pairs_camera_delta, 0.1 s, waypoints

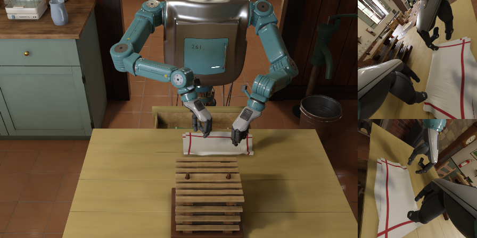R 82 49 1399, -6 80 60, 67 48 -57, 19, tips 15 23 124, 15 71 126, 6 44 74. L 228 77 1363, 5 75 66, 68 -51 52, 19, tips 15 -23 124, 15 -71 125, 7 -44 74. Base. Camera 1779, 0 -78 -62

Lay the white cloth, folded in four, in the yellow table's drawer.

R: position x=+10 y=-7 z=+7 rotation rx=-2.3 ry=-5.3 rz=-5.4 grip=+1 thumb thumb_x=+0 thumb_y=+0 thumb_z=+0 index index_x=-1 index_y=+0 index_z=+0 middle middle_x=+0 middle_y=+0 middle_z=-1 | L: position x=-8 y=-1 z=+2 rotation rx=-1.5 ry=+5.2 rz=+5.5 grip=+1 thumb thumb_x=+0 thumb_y=+0 thumb_z=+0 index index_x=+0 index_y=+0 index_z=+0 middle middle_x=+0 middle_y=+1 middle_z=+0 | base forward=+0 left=+0 turn_left=+0.0
